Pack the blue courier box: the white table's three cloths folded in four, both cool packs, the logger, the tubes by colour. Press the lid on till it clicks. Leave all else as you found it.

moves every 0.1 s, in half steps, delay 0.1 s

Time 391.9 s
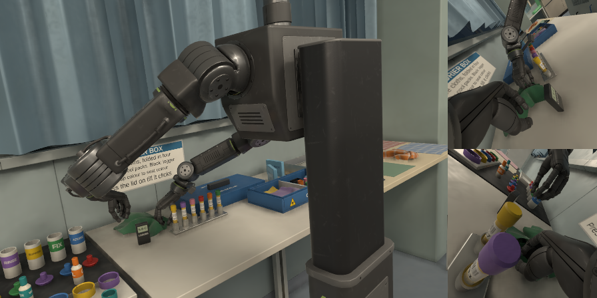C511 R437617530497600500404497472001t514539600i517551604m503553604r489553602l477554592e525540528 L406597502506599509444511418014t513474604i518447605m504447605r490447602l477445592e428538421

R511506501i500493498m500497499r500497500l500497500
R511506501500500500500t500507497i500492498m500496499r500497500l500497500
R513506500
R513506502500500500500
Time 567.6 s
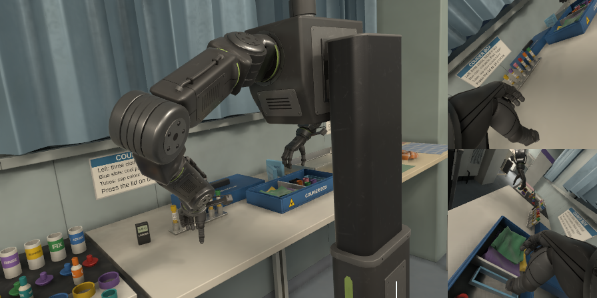C511 R566587577497600498411496454056t513505605i518573606m503573605r489574602l477575592e639502562 L472598462497599514527514405056t513495605i518426605m503426605r489426603l477424591e471512374

L471500473 B500487500
L474500477 B500488500
L479500479 B500489500
L482500481 B500491500
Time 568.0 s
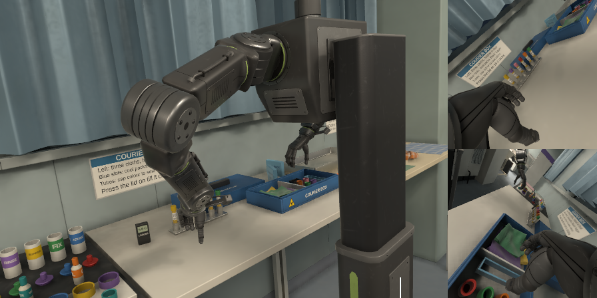C511 R570587581497600498411496454056t513505605i518573606m503573605r489574602l477575592e643502565 L471598461496599514527514405056t513495605i518426605m503426605r489426603l477424591e475509376

L485500484 B500493500
L485500486 B500495500
B500496500
L493500492
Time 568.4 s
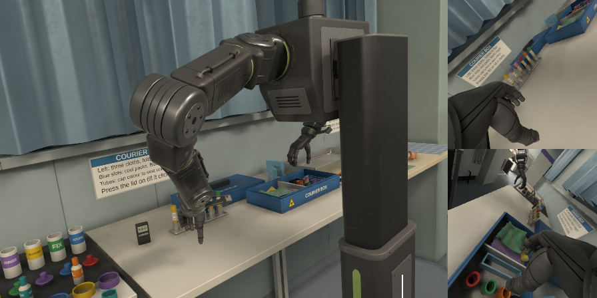C511 R572587582497600498411496454056t513505605i518573606m503573605r489574602l477575592e645502566 L471598461496599514527514405056t513495605i518426605m503426605r489426603l477424591e477508377

hold
hold
hold
hold
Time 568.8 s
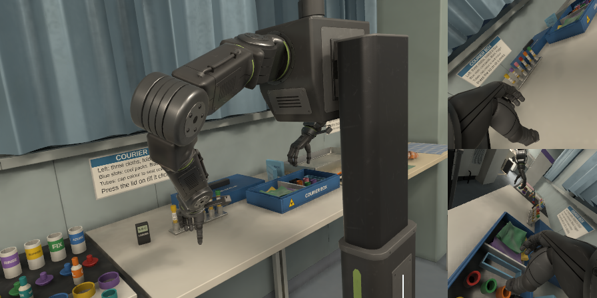C511 R572587582497600498411496454056t513505605i518573606m503573605r489574602l477575592e645502567 L471598460496599513527514405056t513495605i518426605m503426605r489426603l477424591e477508377

hold
hold
hold
Re502504499 Le498500499
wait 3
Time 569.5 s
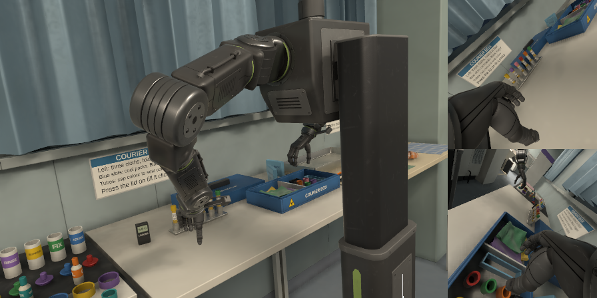C511 R572587582497600498411496454056t513505605i518573606m503573605r489574602l477575592e646502566 L471598460496599513527514405056t513495605i518426605m503426605r489426603l477424591e477508377

hold
L494496506i500501500
L484494515498498499500t500499500m500501500r500501500l500501500
L467490529497498497500t500496500i500503500
L454486541496496493500t500499500i500501500m500502500l500501500
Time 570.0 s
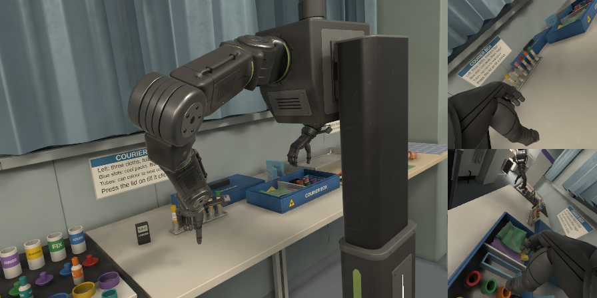C511 R572587582497600498411496454056t513505605i518573606m503573605r489574602l477575592e646502566 L469597462496599513527513405055t513495605i518427605m503427605r489426603l477425592e474507379

L443482553497496490500t500497500i500503500r500501500
L436480557497496490500t500491500i500506500m500503500r500502500l500502500
L430480559496496489500t500498500i500502500m500501500
L426482558496494489500t500493499i500504500m500503500r500503500l500502500
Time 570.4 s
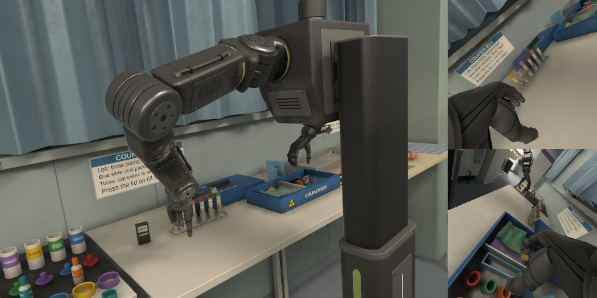C511 R571587582497600498411496454056t513505605i518573606m503573605r489574602l477575592e646502566 L461595470501599511530510405045t513488605i518432605m503429605r489428603l477427592e462504388

L423482557496494487500t500503500i500498500m500501500
L421480557497494484500t500502500i500499500m500502500l500502500
L419480558499494482500i500499500r500501500
L419480558500494479500t500499500i500502500m500502500r500502500l499502500
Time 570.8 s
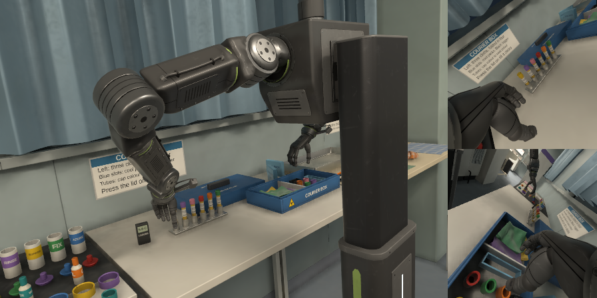C511 R572587582497600498411496454056t513505605i518573606m503573605r489574602l477575592e646502566 L449593478508599508533505406045t513489605i518431605m503431605r489430603l477429592e456505395

L418482559501494477500t500495500i500503500e479536542
L419482558503494476500t500498500i500502500m500502500r500502500l500502500
L422484559505494475500t500496500i500502500m500502500r500502500
L426488558508494477500t500491498i500506499m500504499r500503500l500502500
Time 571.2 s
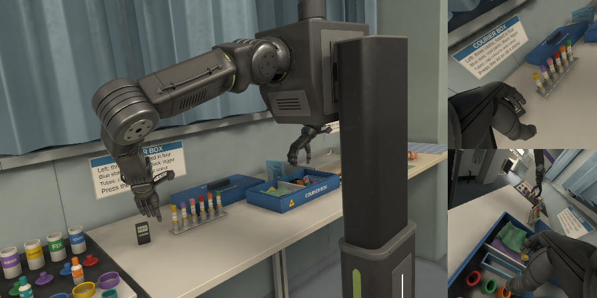C511 R572587582497600498411496454056t513505605i518573606m503573605r489574602l477575592e646502566 L436591487520598509537500407040t513486605i518434605m503433605r489432603l477431592e453511401

L432498558510496478500t500499500i500501500m500501500l500502500
L439508554509496481500t500494499i500503500m500503500r500502500l500502500
L451514544508496485500t500504500i500499500m500501500
L464516534505496490500t500503500
